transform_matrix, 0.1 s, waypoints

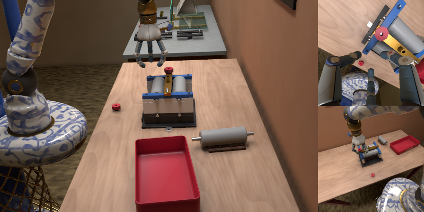R 381 333 183, 0 0 -100, 43 -90 0, 52, tips 0 -34 146, 29 17 146, -29 17 146. Base. Camera 934 -811 627, -38 81 -44, 92 39 -6
matrix: 0.902 0.431 -0.003 0.381 0.431 -0.902 0.000 0.333 -0.002 -0.002 -1.000 0.183; gripper: 0.052; thumb: 0.000 -0.034 0.146; index: 0.029 0.017 0.146; middle: -0.029 0.017 0.146
base: 0.000 0.000 0.000

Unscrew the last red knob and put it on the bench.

matrix: 0.999 0.036 0.004 0.406 0.036 -0.999 0.008 0.350 0.004 -0.007 -1.000 0.188; gripper: 0.051; index: 0.030 0.017 0.147
base: 0.001 0.000 0.000
